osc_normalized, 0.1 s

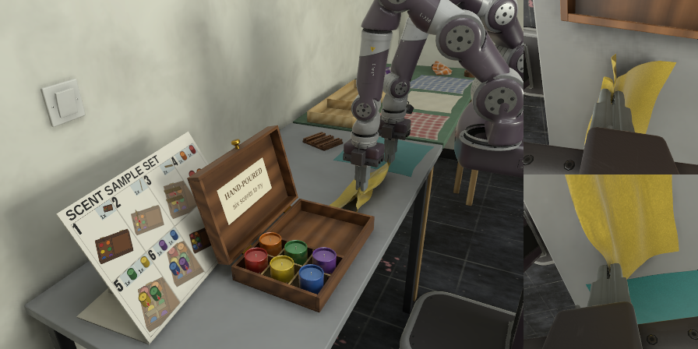R 331 41 81, 0 0 -100, 100 -5 0, 2. L 343 248 82, 0 0 -100, 100 -5 0, 3. Base. Camera -5 1253 650, 50 -74 -45, -85 -53 -6

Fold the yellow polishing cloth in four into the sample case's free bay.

[0.010, 0.027, 0.073, 0.000, -0.001, -0.064, 0.95, 0.060, 0.015, 0.078, -0.006, -0.005, -0.063, 0.94, 0.000, 0.000, 0.000]
